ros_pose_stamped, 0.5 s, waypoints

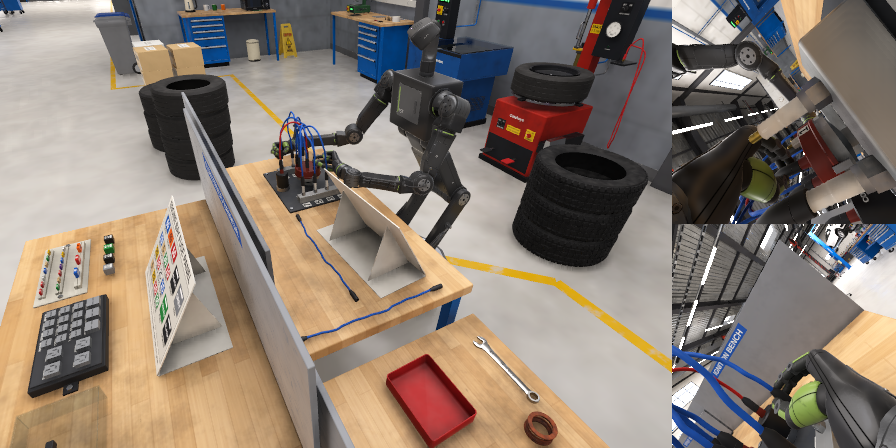R 620 -258 956, 27 96 8, 95 -28 10, 10, tips 16 35 124, 24 59 126, 6 60 126, -10 43 56, -22 42 51. L 523 -68 970, 73 -68 2, 68 73 -8, 7, tips 6 -38 122, 24 -59 127, 7 -62 127, -10 -43 56, -22 -42 51. Base. Camera 1110 1297 1708, -36 -72 -59, -89 45 0
right_pose: {position: {x: 0.6196, y: -0.2578, z: 0.9556}, orientation: {x: -0.521, y: -0.437, z: -0.607, w: 0.412}}
right_gripper: {position: 0.0096}
right_thumb: {thumb_x: 0.0160, thumb_y: 0.0347, thumb_z: 0.1238}
right_index: {index_x: 0.0239, index_y: 0.0589, index_z: 0.1256}
right_middle: {middle_x: 0.0064, middle_y: 0.0597, middle_z: 0.1256}
right_ring: {ring_x: -0.0100, ring_y: 0.0432, ring_z: 0.0561}
right_little: {little_x: -0.0217, little_y: 0.0416, little_z: 0.0512}
left_pose: {position: {x: 0.5228, y: -0.0680, z: 0.9697}, orientation: {x: 0.232, y: 0.662, z: -0.288, w: 0.652}}
left_gripper: {position: 0.0070}
left_thumb: {thumb_x: 0.0060, thumb_y: -0.0385, thumb_z: 0.1224}
left_index: {index_x: 0.0239, index_y: -0.0592, index_z: 0.1265}
left_middle: {middle_x: 0.0065, middle_y: -0.0618, middle_z: 0.1272}
left_ring: {ring_x: -0.0103, ring_y: -0.0430, ring_z: 0.0560}
left_little: {little_x: -0.0218, little_y: -0.0417, little_z: 0.0512}
base: {forward: 0.0000, left: 0.0000, turn_left: 0.000}

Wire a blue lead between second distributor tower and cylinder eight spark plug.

right_pose: {position: {x: 0.6224, y: -0.2568, z: 0.9501}, orientation: {x: -0.522, y: -0.436, z: -0.606, w: 0.413}}
right_gripper: {position: 0.0000}
right_thumb: {thumb_x: 0.0197, thumb_y: 0.0704, thumb_z: 0.1053}
right_index: {index_x: 0.0199, index_y: 0.0394, index_z: 0.1171}
right_middle: {middle_x: 0.0045, middle_y: 0.0392, middle_z: 0.1153}
right_ring: {ring_x: -0.0101, ring_y: 0.0435, ring_z: 0.0560}
right_little: {little_x: -0.0210, little_y: 0.0408, little_z: 0.0520}
left_pose: {position: {x: 0.5258, y: -0.0667, z: 0.9651}, orientation: {x: 0.235, y: 0.672, z: -0.276, w: 0.646}}
left_gripper: {position: 0.0192}
left_thumb: {thumb_x: 0.0075, thumb_y: -0.0303, thumb_z: 0.1230}
left_index: {index_x: 0.0240, index_y: -0.0675, index_z: 0.1261}
left_middle: {middle_x: 0.0063, middle_y: -0.0688, middle_z: 0.1264}
left_ring: {ring_x: -0.0103, ring_y: -0.0426, ring_z: 0.0567}
left_little: {little_x: -0.0219, little_y: -0.0416, little_z: 0.0517}
base: {forward: 0.0001, left: 0.0000, turn_left: 0.000}
